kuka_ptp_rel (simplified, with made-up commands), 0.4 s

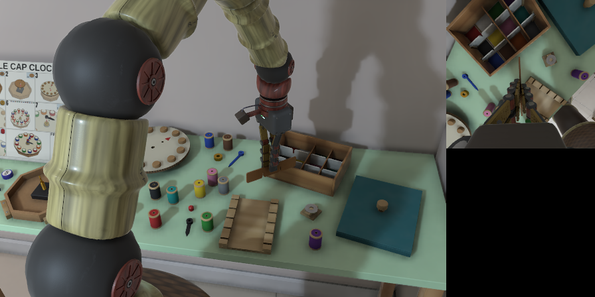R joints 7 30 32 80 1 39 38, 645 -69 112, -1 1 -100, -71 -70 0, 2. Torso joints 277. Base. Camera -217 -280 843, 74 29 -61, 33 -94 -5

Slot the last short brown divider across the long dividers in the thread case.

PTP_REL {A1 0.00, A2 8.49, A3 -4.40, A4 -10.08, A5 -0.25, A6 5.76, A7 -15.45}
GRIP(0.0)
